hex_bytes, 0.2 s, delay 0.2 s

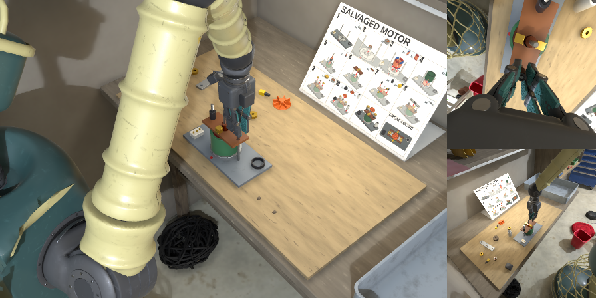R 9 914 1021, 1 100 0, 79 0 62, 12. Base. Camera 1068, -2 70 71, 100 3 0

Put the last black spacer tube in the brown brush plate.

7F980287D800800800FED800800800
